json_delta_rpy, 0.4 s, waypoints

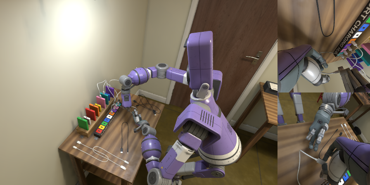R 522 -31 121, 17 -27 -95, -52 79 -32, 1, tips 14 35 106, 19 55 108, 6 45 62, -10 43 56. L 458 -22 114, 67 -67 32, -18 27 95, 20, tips 15 -30 124, 24 -64 125, 6 -64 125, -10 -40 66. Base. Camera 179 772 1049, 24 -71 -66, -92 -38 8

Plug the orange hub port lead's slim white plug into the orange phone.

{"right": {"position": {"x": 0.7, "y": 0.1, "z": -0.3}, "grip": 0.00, "thumb": {"thumb_x": 0.8, "thumb_y": 5.9, "thumb_z": -3.9}, "index": {"index_x": 0.8, "index_y": -5.5, "index_z": -3.1}, "middle": {"middle_x": 0.0, "middle_y": 0.1, "middle_z": 0.0}, "ring": {"ring_x": 0.0, "ring_y": -0.7, "ring_z": 0.5}}, "left": {"position": {"x": 0.7, "y": 0.2, "z": -0.2}, "thumb": {"thumb_x": 0.1, "thumb_y": 0.1, "thumb_z": 0.0}, "index": {"index_x": 0.0, "index_y": -0.1, "index_z": 0.0}, "middle": {"middle_x": 0.0, "middle_y": 0.8, "middle_z": 0.0}, "ring": {"ring_x": 0.0, "ring_y": 0.0, "ring_z": 0.1}}, "base": {"forward": 0.1, "left": 40.9, "turn_left": -0.1}}
